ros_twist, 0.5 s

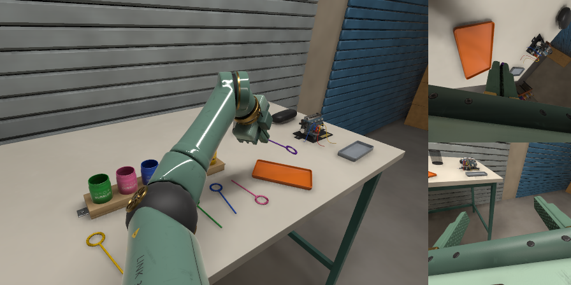R 330 -481 131, 99 10 -11, 13 -93 34, 110. L 751 112 124, 49 -49 -72, 67 -33 67, 3. Camera 156 257 407, 89 -2 -45, 0 -100 4

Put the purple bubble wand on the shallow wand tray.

right_twist: {linear: {x: 0.000, y: 0.000, z: 0.000}, angular: {x: 0.00, y: 0.00, z: 0.00}}
right_gripper: {position: 0.110}
left_twist: {linear: {x: 0.001, y: -0.050, z: -0.114}, angular: {x: -0.43, y: 0.58, z: 0.39}}
left_gripper: {position: 0.000}
